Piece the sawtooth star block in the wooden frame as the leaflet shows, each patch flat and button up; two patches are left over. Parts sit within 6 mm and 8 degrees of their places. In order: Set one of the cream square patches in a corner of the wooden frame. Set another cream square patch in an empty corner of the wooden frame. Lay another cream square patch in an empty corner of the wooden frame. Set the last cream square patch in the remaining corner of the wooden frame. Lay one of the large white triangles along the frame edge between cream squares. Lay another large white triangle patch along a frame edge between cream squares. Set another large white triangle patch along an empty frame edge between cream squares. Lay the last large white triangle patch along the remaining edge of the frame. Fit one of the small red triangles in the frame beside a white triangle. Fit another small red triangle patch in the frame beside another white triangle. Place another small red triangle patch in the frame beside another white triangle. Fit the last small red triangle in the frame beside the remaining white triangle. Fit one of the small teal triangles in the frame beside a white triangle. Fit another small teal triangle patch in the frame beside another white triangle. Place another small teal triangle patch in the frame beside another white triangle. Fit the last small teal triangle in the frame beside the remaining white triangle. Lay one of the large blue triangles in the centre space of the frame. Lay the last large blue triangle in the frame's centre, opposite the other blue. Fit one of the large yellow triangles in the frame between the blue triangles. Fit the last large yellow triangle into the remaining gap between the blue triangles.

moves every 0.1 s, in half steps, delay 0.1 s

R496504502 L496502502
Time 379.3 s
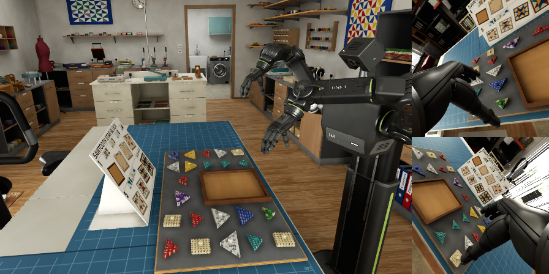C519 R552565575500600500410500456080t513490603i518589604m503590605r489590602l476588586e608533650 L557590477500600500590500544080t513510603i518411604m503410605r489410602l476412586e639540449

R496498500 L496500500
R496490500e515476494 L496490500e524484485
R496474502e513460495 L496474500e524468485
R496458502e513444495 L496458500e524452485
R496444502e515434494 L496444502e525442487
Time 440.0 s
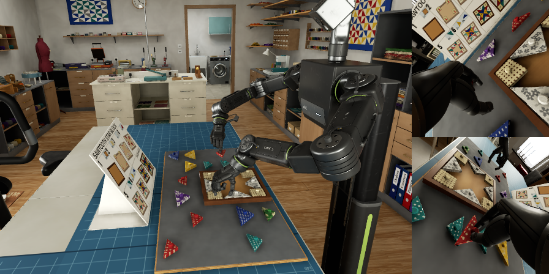C519 R516629562500600501480501402004t513526605i514548606m505538554r491535549l482534544e570571637 L509631468500600500600500498024t513486604i513435605m505464562r492466554l482467549e578570409

R560502403498526501500 L414496382501490502500
R558502404497526499500 L414498382501490502500
R558504404497526499500 L414502382501490502500
R558506404497526499500 L414506382499490503500
R558506404498528501500 L415512384498490501500
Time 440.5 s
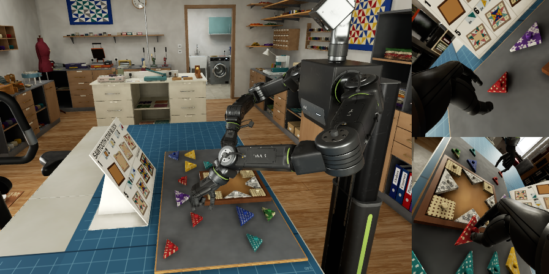C519 R527629545500600501464501407004t513526605i514548606m505538554r491535549l482534544e568576633 L494631447501600500600499503024t513486604i513435605m505464562r492466555l482467549e579567408

R557508405498528501500 L416520386498490501500
R556510408498526501500 L419524387498490501500
R551514415498524501500 L427528398499492503500
R540520434500520500500 L443528421499494503500
R529522456 L462526448
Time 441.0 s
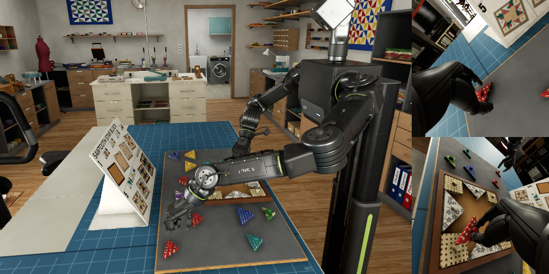C519 R538631527500600500449500414004t513526605i514548606m505538554r491535549l482534544e565590622 L477635425501600501600499510024t513486604i513435605m505464562r492466555l482467549e572568414

R518518477 L481520472498496501500
L493512490498498501500
hold
hold
hold
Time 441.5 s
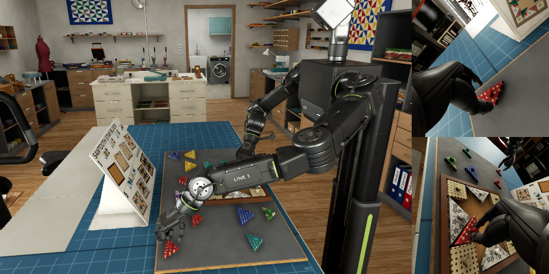C519 R540633522500600500445500416004t513526605i514548606m505538554r491535549l482534544e566595616 L474637419500600500599500511024t513486604i513435605m505464562r492466555l482467549e568570418

Lt500499500
R501504502499502503500 L504504503t500495500i500504500
R499508503496504505500 L504506503
R497512504495504507500 L503510505t500495500i500504500
R497516504497504506500 L503512505t500496500i500504500
R499518503497504504500 L502512504t500496500i500504500
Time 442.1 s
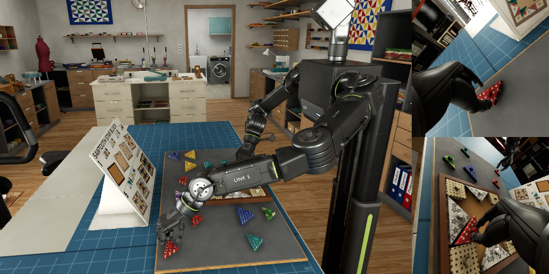C519 R540634523498600499444498417004t513526605i514548606m505538554r491535549l482534544e567596617 L474638420500600500599500511017t513481604i513439605m505464562r492466555l482467549e568570419

R501518502 L503512501t500496500i500504500
R503516501 L503512501t500496500i500504500
R503516501 L503514501t500496500i500504500
R504516503 Lt500496500i500504500
R506516503 Lt500496500i500504500
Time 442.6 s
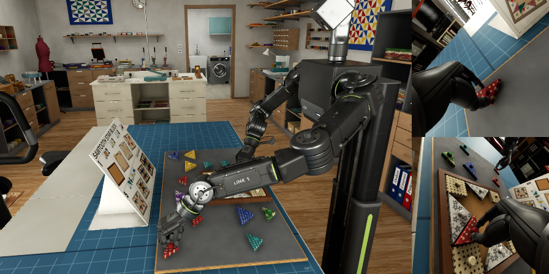C519 R540638523497600498443496418004t513526605i514548606m505538554r491535549l482534544e569597617 L474641420500600500599500511008t513476604i513445605m505464562r492466555l482467549e567572420

R506514503 L502504504t500496500i500504500
R506510503 Lt500496500i500499500
Lt500495500i500499500
Lt500497499i501505499
Lt500493498i501510498m500500498r500500498l500500499
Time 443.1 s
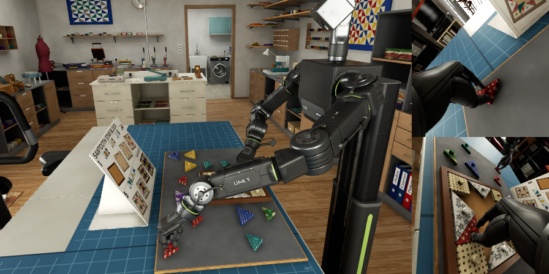C519 R540639523497600498443496418004t513526605i514548606m505538554r491535549l482534544e570597617 L474641420500600500599500511004t513471605i513446606m505464562r492466555l482467549e567572420

Lm500500497l500500498
Lt501493498i501509498r500500498
Rt500506499i500493498r500501499 L503494501m500500497r500500498l501500498
Rt500501500i500498500r500500499 L503470501m500500497r500500498l501500498
R503498501t500499500i500501500r500499500 L505448504
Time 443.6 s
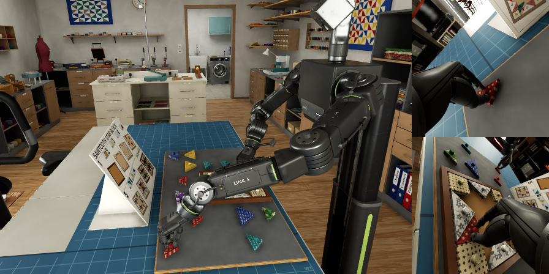C519 R540640523497600498443496418005t512525605i513548606m505538554r491535548l482534544e570597617 L474640420500600500599500511002t513471605i513449606m506463558r492466552l483467547e567572419

Rt500499500r500500501 L508438516500504500500m500500497r500500498l500500498
R503494501t500498499i500502499 L518444534500508500500
R501484502t500498500i500503500 L529460564500514500500
R496472502t500494499i499509499m500500502r500500501l500500501 L540474590500520500500m500499498r500499498l500499499
R485466501t500489500i499514499m500499503r500499503 L548484606500526500500
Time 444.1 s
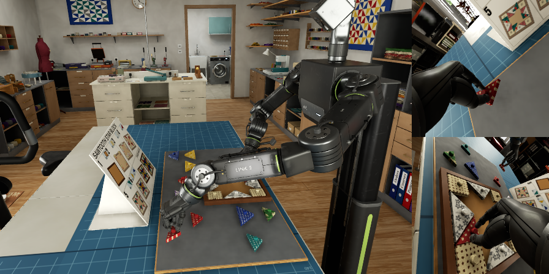C519 R540638523497600498443496418009t512523605i514551606m505538554r492535549l482534544e570597617 L476631426500600500600500507002t513471605i513449606m506463555r492466550l482467545e570567415

R465468502t500490500i499513499r500499504l500499504 L553488615500528500500
R434476503500498500500t500494500m500498504r500499504 L553492619502530499500
R406482501t501499500m500500505r500500503 L553496619502530499500
R386486501502498499500m500500505 L553498619502528499500
R377490501t500501500r500500501l500500501 L553500619502528499500
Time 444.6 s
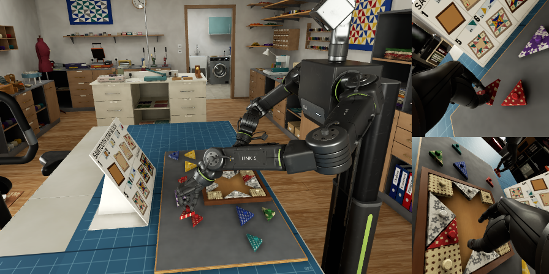C519 R529632523497600498443497418025t513513604i513565605m505536560r492534554l482533548e564594616 L486628449499600500599501487003t513471605i513449606m506462554r492465549l482466544e574567412

R372492501501500497500r500500501l500500502 L553502619502528499500
R372494501 L555502618502530499500
R373498503500500500500 L556504620502530499500
R373502503500498500500 L556506620500530500500
R372512501 L555508618500528500500
